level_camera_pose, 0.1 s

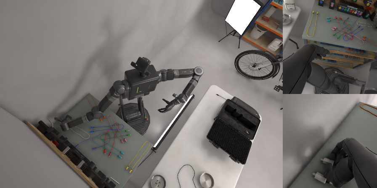R -572 1720 587, -54 84 8, 37 15 91, 2, tips 18 34 106, 18 58 109, 6 44 66, -10 40 59, -21 40 54. L 385 1462 694, -61 66 43, 34 -27 90, 96, tips 15 12 123, 21 -106 124, 4 -106 125, -13 -107 122, -28 -104 102. Base. Camera 1720, 11 87 48, 99 -13 0
R357930397446584508537515591002t500500500i500500500m500500500r500500500l500500500 L596866423439566543534473590096t500500500i500500500m500500500r500500500l500500500 B500500500

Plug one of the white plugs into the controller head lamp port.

R357927397446584508537515591000t503525482i506475480m500500497r500501498l500500499
